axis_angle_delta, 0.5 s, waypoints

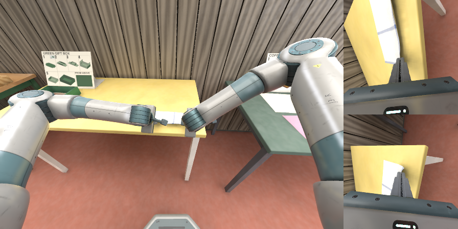R 597 -99 22, 64 -8 -77, -76 10 -64, 2. L 621 97 21, 64 -7 -77, -76 10 -64, 2. Base. Head 0 41. Camera 140 0 507, 75 0 -66, 0 -100 0

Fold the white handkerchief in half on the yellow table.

right position: 0.6 -0.1 0.5; gripper: 2.0
left position: 0.6 -0.1 0.6; gripper: 2.0
base: 0.0 0.0 0.0
head: -0.2 0.0
